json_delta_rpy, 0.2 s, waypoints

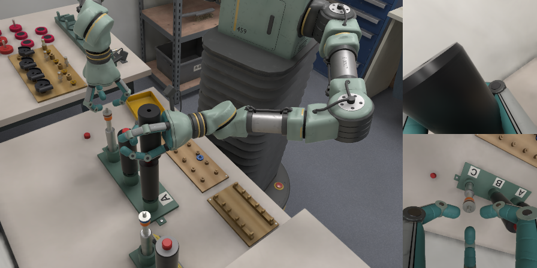R 563 -195 235, 0 0 -100, 41 91 0, 35, tips 0 -25 133, 22 13 133, -22 13 133. L 684 9 321, 83 -56 0, -56 -83 0, 27, tips 0 -13 123, 21 -18 149, -21 -11 147. Base. Camera 1047 434 871, -61 -39 -69, -59 81 7

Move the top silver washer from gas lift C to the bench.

{"right": {"position": {"x": -1.0, "y": 0.0, "z": -17.3}, "thumb": {"thumb_x": 0.0, "thumb_y": -0.6, "thumb_z": -0.1}, "index": {"index_x": -0.1, "index_y": 0.0, "index_z": 0.1}, "middle": {"middle_x": -0.4, "middle_y": 0.6, "middle_z": -0.1}}, "left": {"position": {"x": -0.3, "y": 0.3, "z": 0.5}, "rotation": {"roll": 0.1, "pitch": 0.3, "yaw": 0.0}, "grip": 0.23, "thumb": {"thumb_x": -1.0, "thumb_y": -14.5, "thumb_z": -13.0}, "index": {"index_x": 2.1, "index_y": 9.6, "index_z": -0.3}, "middle": {"middle_x": 1.7, "middle_y": 14.0, "middle_z": -2.6}}}
